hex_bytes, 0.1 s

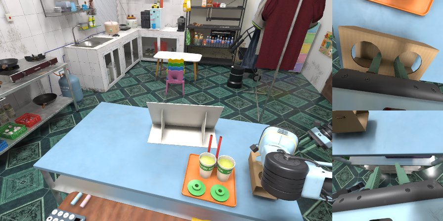R 730 711 733, -66 75 2, 2 0 100, 40. L 461 698 580, 1 100 0, 26 -1 96, 33. Base. Camera 1627, 0 54 84, 100 0 0

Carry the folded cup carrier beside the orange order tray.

800800800800800800A2E82C7DF8288007FE7F2C5C800800800
